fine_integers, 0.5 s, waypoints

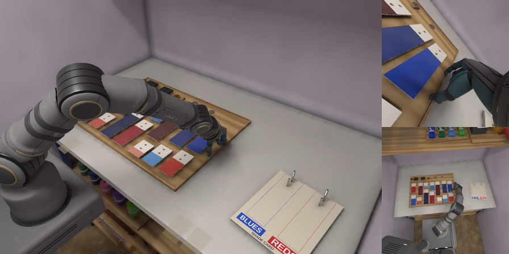R 541 -212 20, 0 0 -100, 100 1 0, 40, tips 16 4 105, 15 76 106, 5 37 62. Base. Camera -22 -612 651, 58 53 -62, 65 -76 -4
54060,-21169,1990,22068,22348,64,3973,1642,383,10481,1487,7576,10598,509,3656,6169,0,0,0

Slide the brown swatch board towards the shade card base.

53955,-28007,1858,22103,22233,-3,2700,1336,1056,10512,1340,6794,10578,511,3659,5630,-1,8,0
